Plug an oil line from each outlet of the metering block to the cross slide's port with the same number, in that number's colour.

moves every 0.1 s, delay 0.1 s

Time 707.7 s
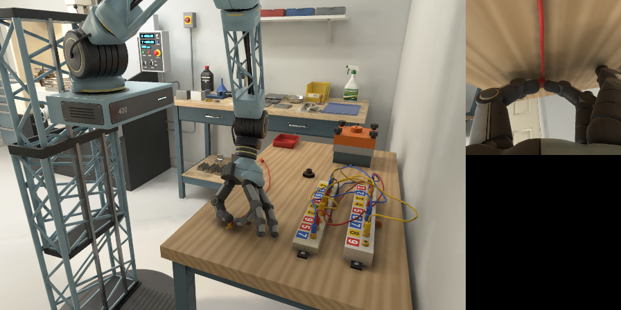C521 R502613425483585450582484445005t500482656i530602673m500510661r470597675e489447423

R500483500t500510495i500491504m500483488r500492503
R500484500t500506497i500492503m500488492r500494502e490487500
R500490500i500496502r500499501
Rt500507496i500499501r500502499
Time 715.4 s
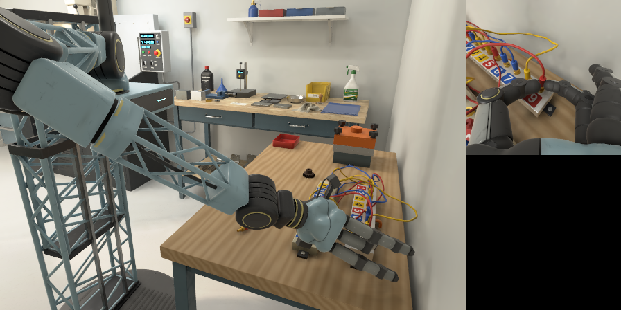C521 R574602394591539517520496402005t500483657i530594676m500511662r470594676e421507362

Rt500515490m500475483
Rt500512492m500479487
R500502500t500504498m500492497
R500500500t500499500m500500501
Rm500501500
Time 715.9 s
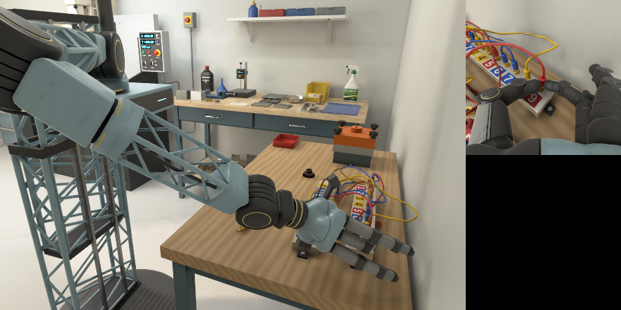C521 R574602394591539517520496402005t500483657i530594676m500511662r470594676e421506362

R500499501t500499500m500502500
R502491501t500498500
R504483501t500496500i500502499m500504500r500502499
R505482501t500493501i500511494m500508499r500511494e501487501
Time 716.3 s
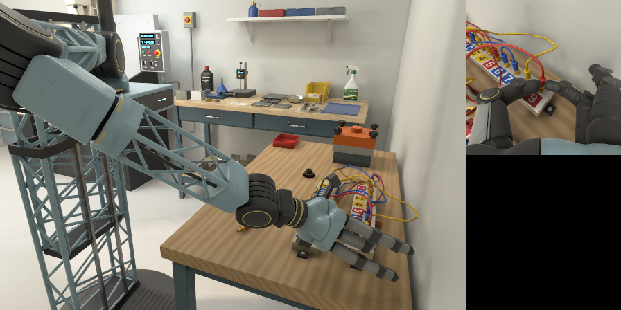C521 R575599394591539516520496402008t500481657i530594676m500513663r470594676e422502363

R504487501i500517491m500508498r500520489e501491501
R502493500t500497501i500522487r500520488
R501498501m500502499r500514491
Rt500501500i500512492r500511492
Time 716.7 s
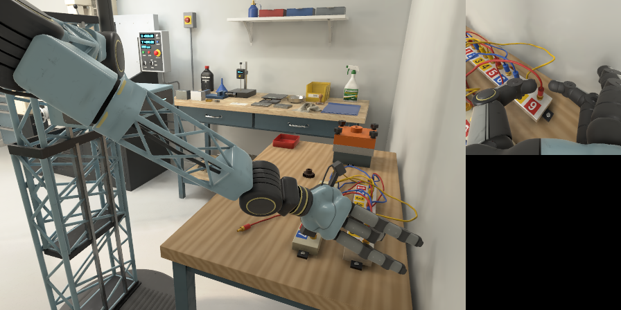C521 R576595394590539517520496402021t500476657i530613666m500520661r470613666e422500363

Rt500502500i500508493r500509493
Rt500503500i500506495m500497499r500507494
Rt500505500m500494499
hold
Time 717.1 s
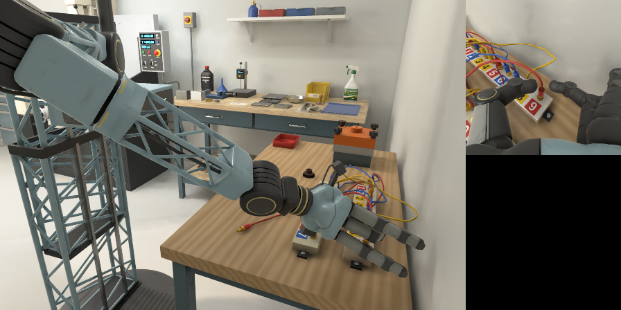C521 R576595394590539517520496402019t500477657i530623659m500520661r470623658e422500363

Rt500504500m500495500
Rt500503500m500495500
Rt500503500m500495500
Rt500504500m500495500
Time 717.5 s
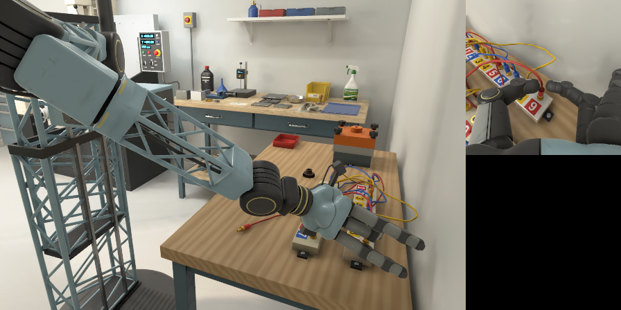C521 R576595394590539517520496402008t500482658i530625657m500513660r470624657e422500363

Rt500504500m500495500
Rt500504500
Rt500504500m500495500
Rt500505500m500495500
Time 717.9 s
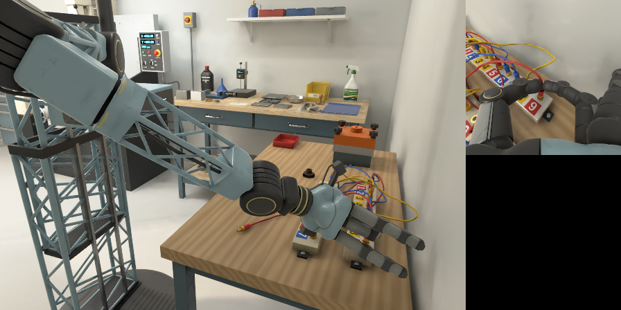C521 R576595394590539517520496402000t500486658i530625657m500508661r470624657e422500363

Rt500505500m500494500
Rt500501499m500498499
Rt500508494i500496503m500486491r500497503
Rt500515490i500493506m500476483r500494505
Rt500520486i500493506m500470476r500493506
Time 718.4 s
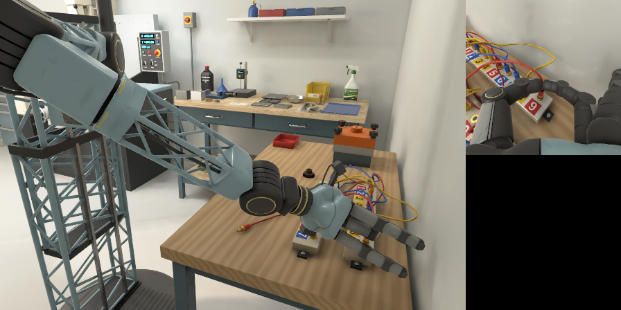C521 R576595394590539517520496402000t500487659i530622659m500507661r470623658e422500363

Ri500492506m500471478r500492506
R500503500i500492506m500472478r500492506
R500507500t500518487i500492506r500492506
R500510500i500492505r500492505
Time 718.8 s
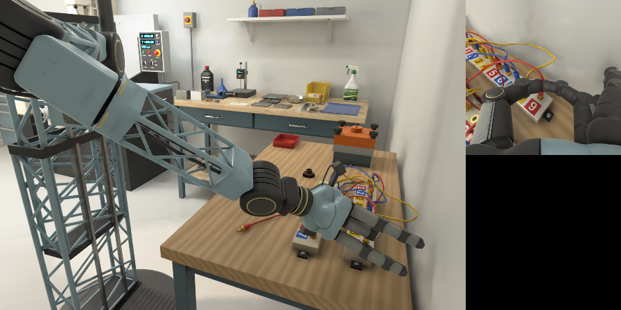C521 R576595394590539517520496402000t500488658i530614665m500506661r470615664e422500363

R500513500i500492505r500492505
R500514500i500492505r500492505
R500514500i500492505r500492505
R500517501t500518488i500493504r500492504e500515499
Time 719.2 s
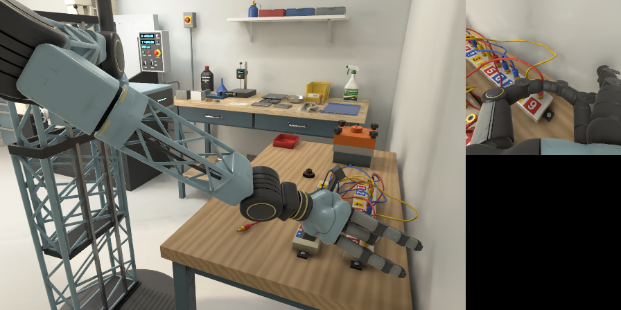C521 R576598394591539516520496402000t500488658i530605671m500506660r470606670e423503363

R500520501i500496502r500492504
Rr500494503
Ri500498500r500496502
R499520500i500498501
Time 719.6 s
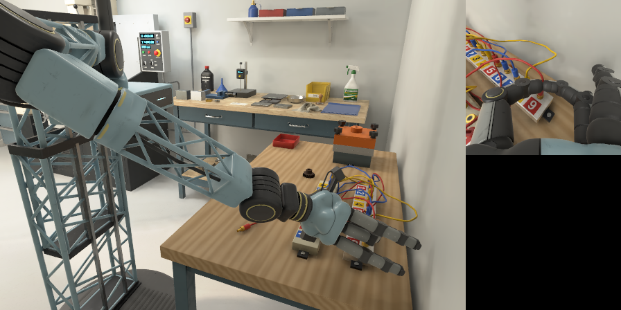C521 R576598394591538516519496402000t500489657i530599675m500506660r470596676e423504363

Ri500497501
R499519500t500517489m500472480
R499509500t500510493i500505497m500481487r500507496
R499500500t500498498i500517491m500500496r500517491
R497495501t500489501i500522487m500514500r500522487
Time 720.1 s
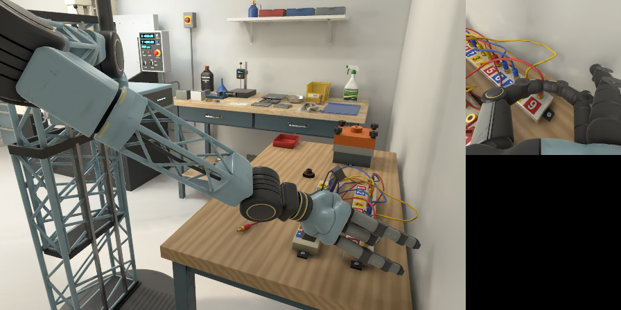C521 R576598394590540516520496402000t500488657i530598675m500506660r470598675e423502363

R494494500t500488501i500519487m500516501r500522485
R492492498t500488501i500512491m500516502r500515489e487499498
R491489498t500494501i500509492m500507501
R490489499t500498500m500501500
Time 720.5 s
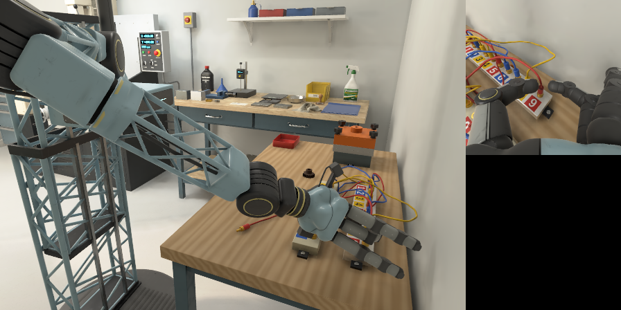C521 R574595394590539516519496402023t500476658i530621660m500522660r470623658e419499362

R491490499i500502498r500501499
R493493499i500505496
R495495499i500505496
R498497499i500503497
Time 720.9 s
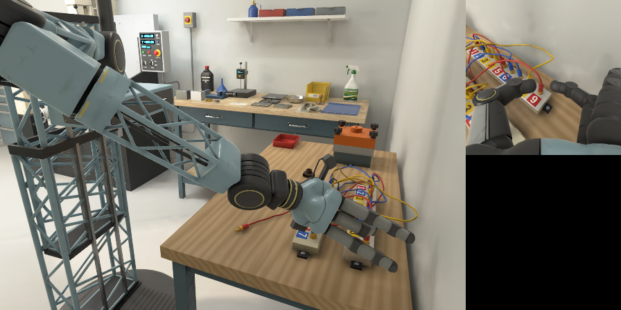C521 R570591393590539516520496402023t500476658i530622660m500522660r470623659e416496362

hold
R500500500
Ri500503497
hold
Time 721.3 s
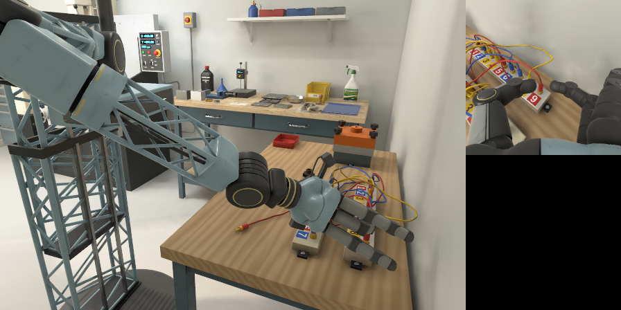C521 R570590393590539517520496402023t500476658i530622660m500522660r470623659e415496362

hold
Rm500501500
hold
R497497499
R492491499
R488483498
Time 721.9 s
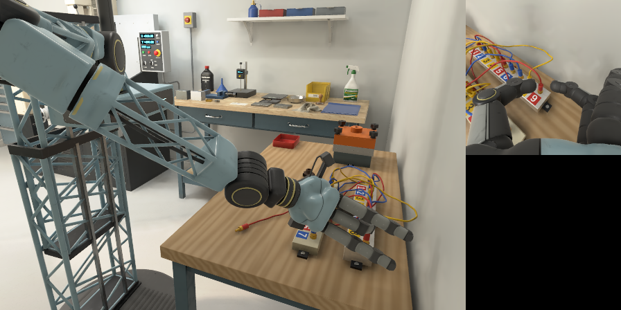C521 R568588392590539516520496402024t500476658i530623659m500523660r470623659e413494362

R485477498e480484501
R484475498499499503500e483473504
R484474500498498508500e491458509
R485478502497498511500e500449514
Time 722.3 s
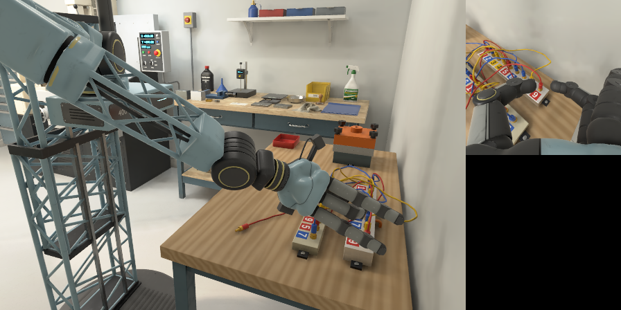C521 R561578392588544517521496402024t500476658i530623659m500523660r470623659e407481365

R484483506497498512500e505447517
R482491509496498513500e510447520
R479498512495497515500e518447525
R478503513494497516500
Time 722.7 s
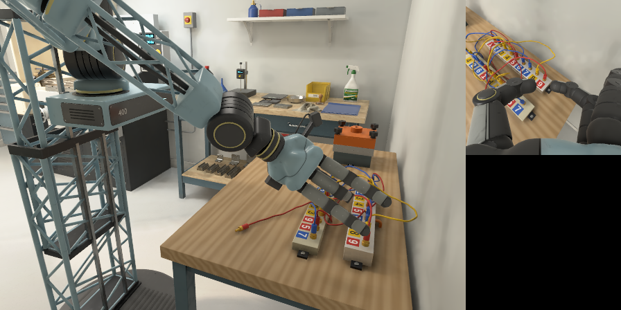C521 R554574394579559516524495403024t500476658i530623659m500523660r470623659e410463371

R479504514494497517500
R480504513494497518500
R481504512493497519500
R482504512492497519500e534460538
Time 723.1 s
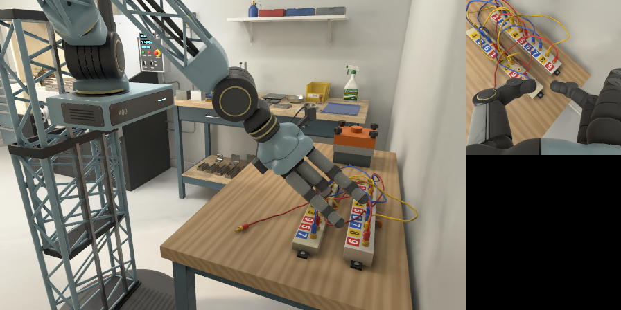C521 R545576400562577513529493405024t500476658i530623659m500523660r470623659e420442383

R482503513492497518500e535464540
R482503513492497518500e534469539
R482504512492498518500e534475537
R483505512492498518500e534480536
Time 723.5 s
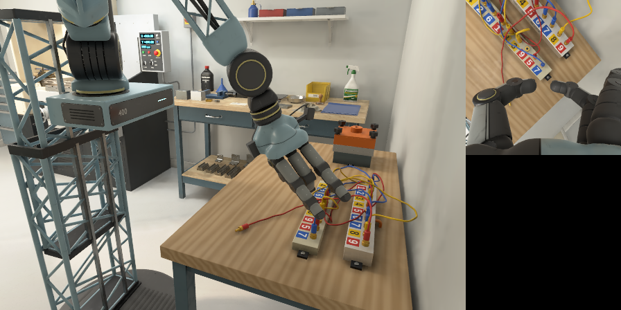C521 R536578405540592506535490407024t500476658i530623659m500523660r470623659e433427399

R483505512492498518500
R483505512491498518500
R483506512490498518500
R484508513490498517500
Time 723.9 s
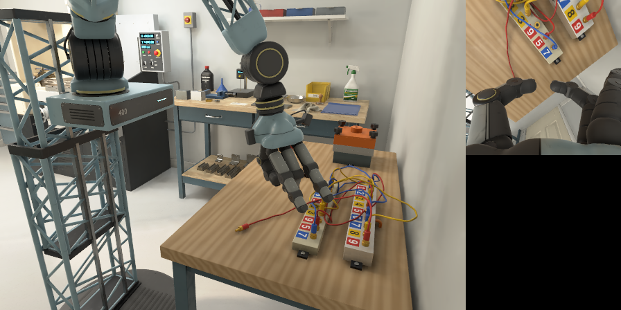C521 R527580411513599493541488409024t500476658i530623659m500523660r470623659e449419417

R484510513490498517500
R482511512490498517500
R482513513490498517500
R482516514490498517500
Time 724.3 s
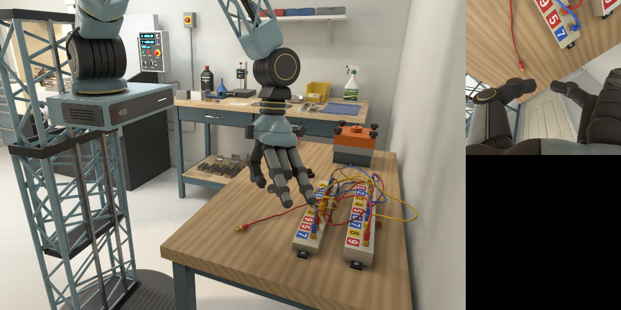C521 R520584415492598481545486412024t500476658i530623659m500523660r470623659e459420424

R482520514489498517500
R482523513489498516500
R484526512490499514500e542527517
R487526510493499511500e537527514
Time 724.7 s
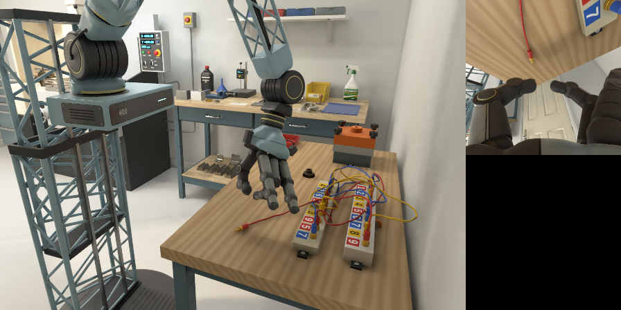C521 R511594421469589465551484415024t500476658i530623659m500523660r470623659e480430433

R491523507496499507500e527523508
R495516503497499503500e516516503
R498508501e507508501
R500502501500500500500e502502500
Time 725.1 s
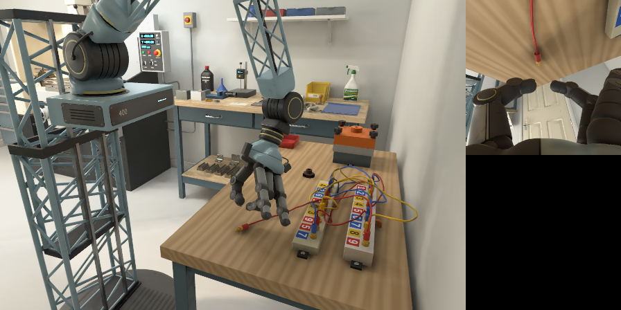C521 R508601423464585461553484417024t500476658i530623659m500523660r470623659e488437435

hold
R500500500
hold
hold
R500506500
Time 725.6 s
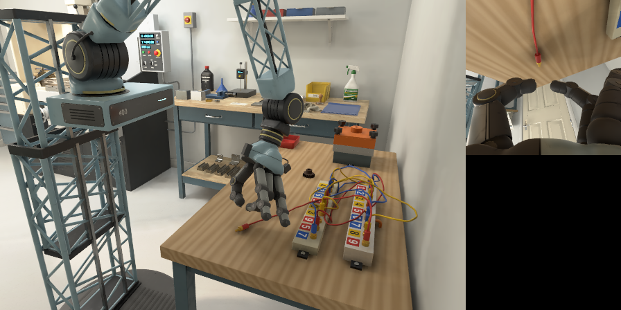C521 R508601423464585461552484416024t500476658i530623659m500523660r470623659e488437435

R500512500
R500516501
R500517501
R500518500500501500500
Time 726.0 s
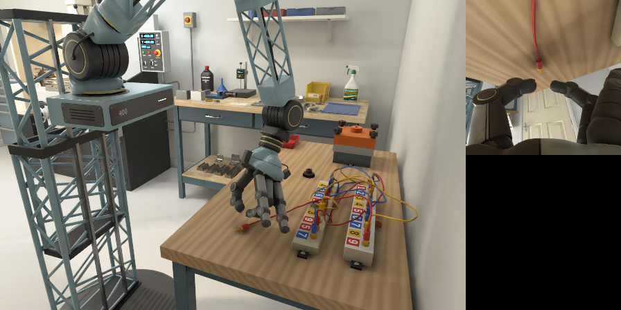C521 R508606423464585461552484416024t500476658i530623659m500523660r470623659e490440435

R500518500
R500516500
R500514500
R500511500
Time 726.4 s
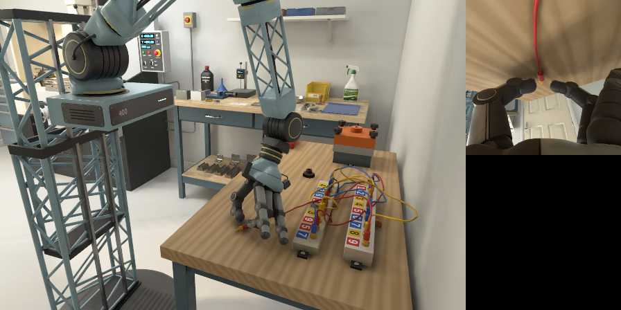C521 R508614423463585462552484416024t500476658i530623659m500523660r470623659e494447434

R500509500
R500506500
R500506500t500499501
Rt500498502
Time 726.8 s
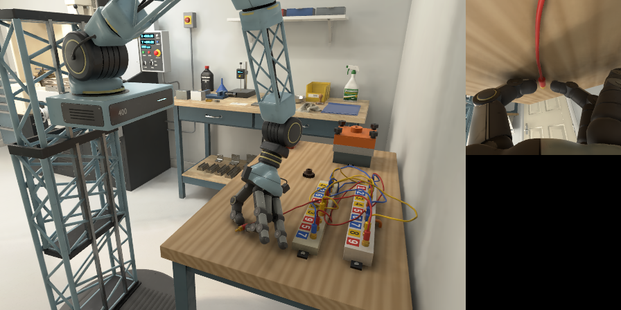C521 R508616424463585462552485416023t500477656i530623659m500523660r470623659e496450433

Rt500497503
Rt500496504
R502504499499500500500t500496505
hold
Rt500495505
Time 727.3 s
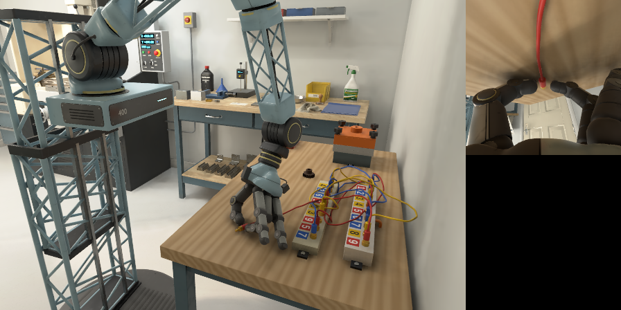C521 R508616424463585462552485416022t500477655i530623659m500523660r470623659e496450433

Rt500498504i500502498m500498500
Rt500502502m500495500
Rt500503502
R501505499m500495500
Rt500502502m500495500
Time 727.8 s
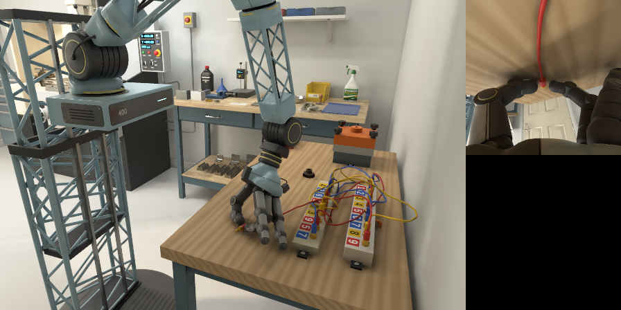C521 R508616424463585462552486416017t500479656i530622660m500519660r470623659e496450433

Rm500495500
Rt500501502m500495500
Rt500502502m500495500
Rt500502502m500500499
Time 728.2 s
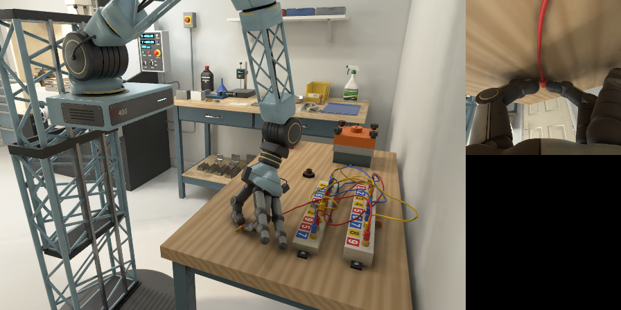C521 R508617424463585462552485416009t500481656i530622660m500513660r470623659e496450433

Rt500502502m500501500
Rt500500501i500502498m500494497r500500499
Ri500501499r500499501
Ri500500499r500499501
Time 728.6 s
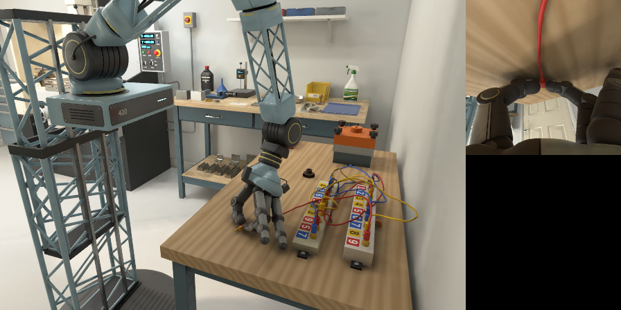C521 R508617424463585462552485416007t500482655i530621660m500513660r470621660e496450433

Rt500501501i500500499m500494497
Ri500500499m500493497r500499500
Rt500502501i500502499r500498501
R500501499t500503500i500503498m500492496r500498501
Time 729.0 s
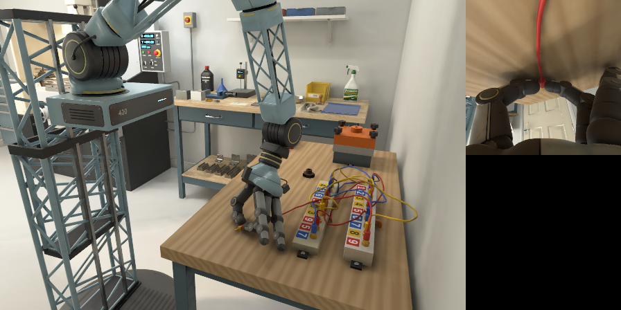C521 R508617424463585462552485416007t500482655i530616665m500512660r470620661e496450433

R500497499m500491495r500495504
R500493499t500505499i500500499m500490495r500494504
R500489500t500506498i500499501m500490495r500494505
R500485500t500507497i500498501m500490495r500494504
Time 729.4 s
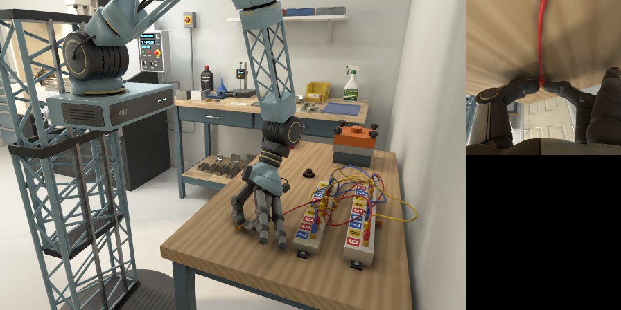C521 R508615423463585462552485416006t500481657i530618663m500510659r470616664e495449433

R500483500t500508496i500498501m500489494r500492505
R500483500t500509496i500497502m500488494r500492505
R500485500i500498501m500487493r500492505
R500490500i500499500r500492505
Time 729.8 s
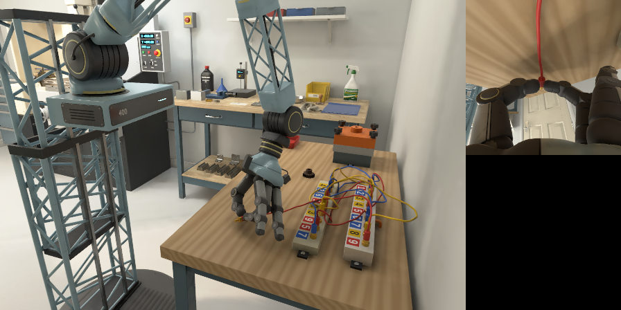C521 R508608423463585461552484416006t500482657i530609669m500510660r470607670e492443434

Rt500509495m500486492r500492504
R500500500
hold
R500499500500501500500i500505497r500497501
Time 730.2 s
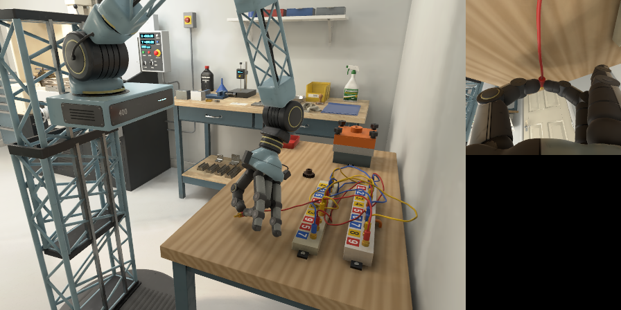C521 R508606423463585461552484416005t500482658i530603674m500510661r470597675e490441434

R501492500501503498500
R502484499503506496500e484483497
R502479499505510493500
R504477499505512491500t500510494m500485492
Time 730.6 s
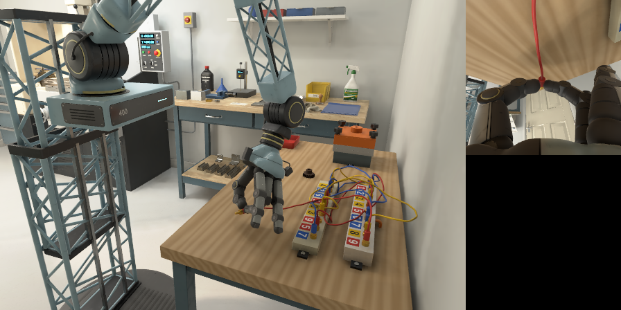C521 R509601423464587466546485412005t500482658i530607671m500510661r470595676e484435432

R506478498505513490500
R507479499505514490500m500486492r500499501
R506481499505515489500t500511493m500484490
R507483499504514489500t500510494m500485491
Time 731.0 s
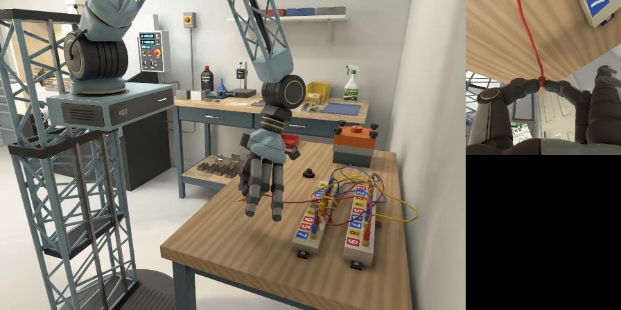C521 R512592423473594479525486404005t500482658i530608671m500510661r470595676e472426429

R507484499503514489500t500512493m500482489
R507485500503514489500t500509494i500499500m500487492r500499500
R507486500502514488500
R507486499501514488500
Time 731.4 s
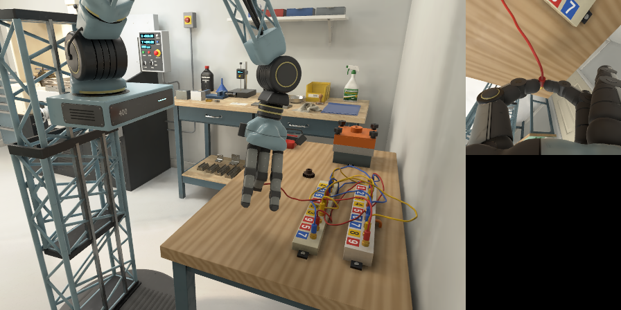C521 R515586423484598487505488401005t500482658i530607671m500510661r470594677e464420428

R508487500500514489500t500511493i500496502m500484490r500501500
R508488500500514489500t500509494i500494503m500487492
R509489500499514488500t500511493i500494503m500484490
R509490500498514488500t500510493i500494503m500485491r500499500
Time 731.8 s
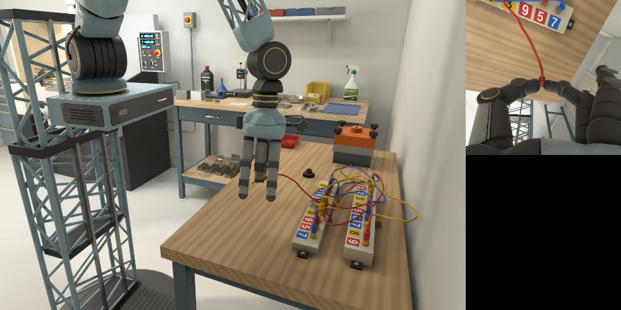C521 R518580423498599489482489402005t500482658i530603672m500510661r470594677e457414432

R510491501497514489500i500495502e502487529
R510492501497514489500t500512493i500495502m500483490
R510492501496514490500t500513491m500480487r500501500
R509494501496513491500t500515490i500498501m500477485e509493533
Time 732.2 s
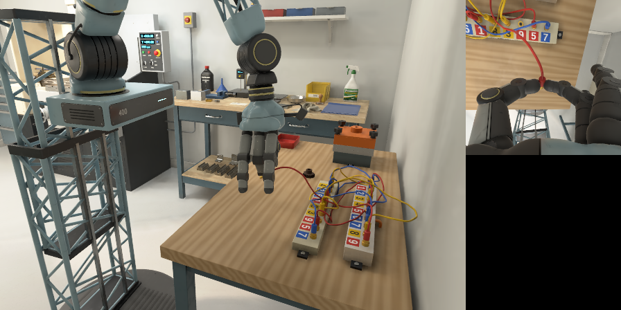C521 R524576423514598484457491410005t500482658i530596676m500511661r470593677e458407447

R510495501496511492500t500517488m500474482e510495530
R508497500496508494500t500518488m500473481e511497529
R506497500496507495500t500517488m500474482e512499530
R506497501496507495500t500518488m500473481e512500532
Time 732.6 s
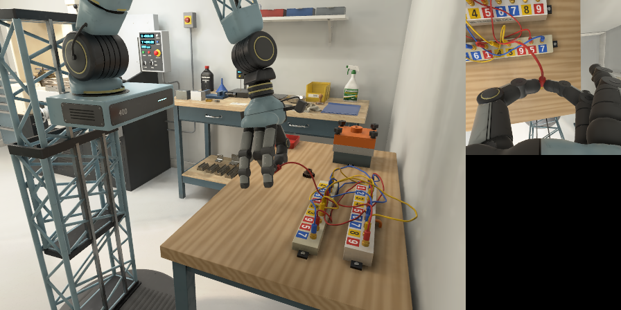C521 R527574423521595476443492418005t500483658i530595676m500511661r470594677e462406459

R507498501496507495500t500517488i500499500m500474482e514501533
R506499500497507496500t500518487m500473481e514502533
R506498500497506496500t500517488m500474482r500499500e514503533
R506498500496506496500t500518487m500472480e513504531
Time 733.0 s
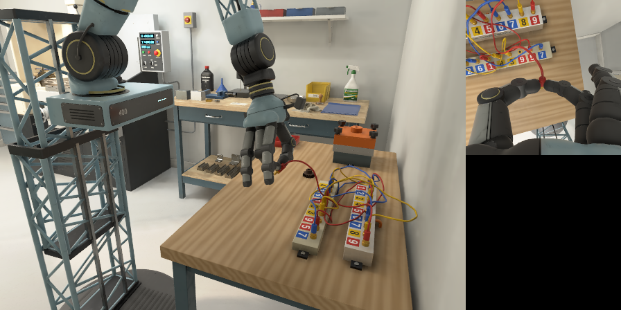C521 R530573424525592470435493425005t500483658i530593677m500511662r470594677e467407472

R506498501496507496500t500517488m500474482e511505528
R508499501495509495500t500514490i500498501m500479486r500498501e507504513
R511499501494511494500t500511493i500497501m500484491r500497501e506504500
R514500500493513493500t500509494i500498501m500487493r500499500
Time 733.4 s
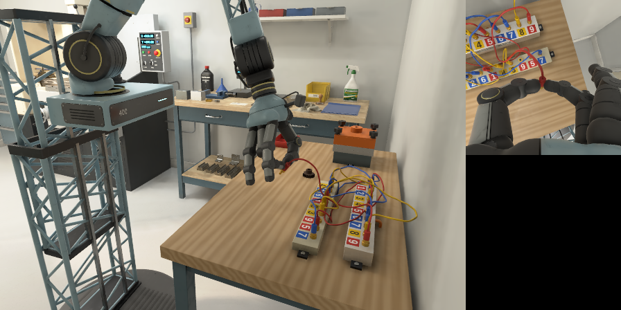C521 R533573424527588462426493433005t500483658i530593677m500511662r470593677e471408478

R515501502492514492500i500501500
R516503503491514493500t500510493m500485491r500502499
R516503502490514493500t500512492i500502499m500483489r500503499
R515505501490514494500t500513491m500480487
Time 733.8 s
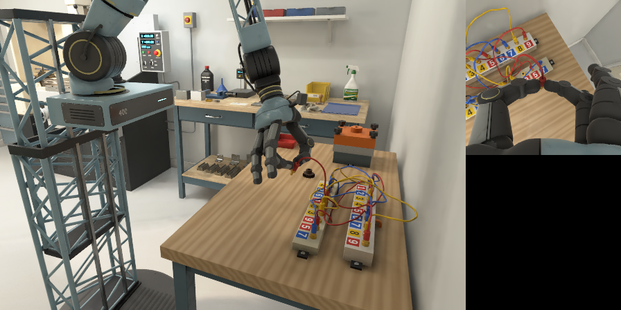C521 R539573424527581448415495448005t500483657i530593677m500511662r470592677e476412481

R516506501490515495500t500515490m500477485
R516507501489515495500t500514490m500479486
R516509502489514496500t500515490m500477485
R516511502489514496500t500516489m500475483
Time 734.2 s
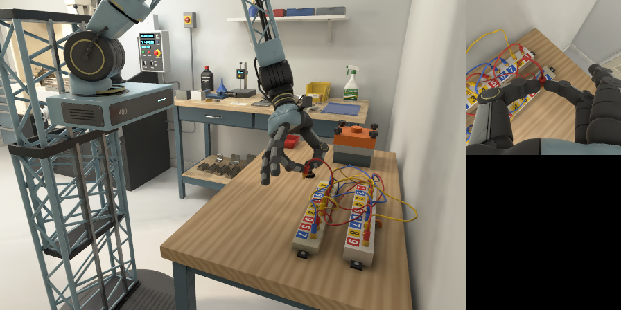C521 R546575424520570432405497469005t500483657i530594676m500511662r470594676e487421488

R516513501489514497500m500476484r500499500
R515517501489514498500m500475483
R514520502489514498500m500476484
R511521501490512498500t500512491i500497502m500481488r500497501
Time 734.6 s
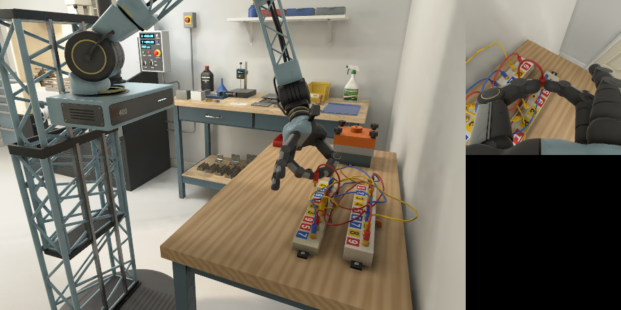C521 R552581425506558419400498491005t500483657i530594676m500511662r470593677e500436495

R508520501492510499500t500509494i500496502m500486493
R505521500495506500500i500498501m500487493r500499501
R504524500497502500500i500501499r500501500
R502522500r500502499
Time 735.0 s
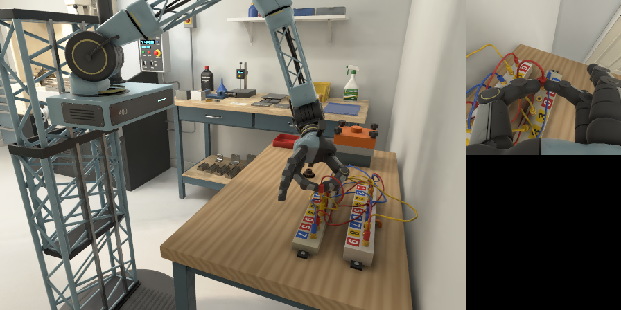C521 R556591425494548412400499507005t500483657i530591678m500511662r470592677e512455499

R501517500
R500510500
Rt500509496i500502500m500483490r500502500
R500501500
